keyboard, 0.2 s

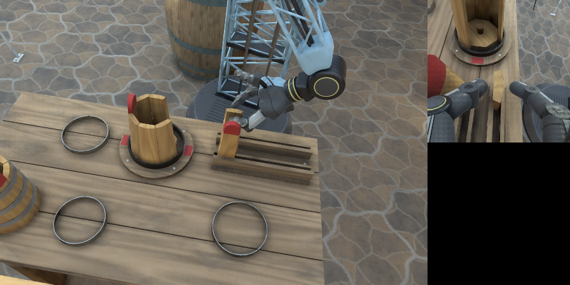R 114 699 613, -69 71 17, 15 -9 98, 33, tips 0 -29 176, 30 124 157, 0 27 178, -30 124 158. Base. Camera 1630, 6 81 58, 100 -7 0

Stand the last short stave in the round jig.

> x9 thumb 0 2 0 middle 0 -2 0
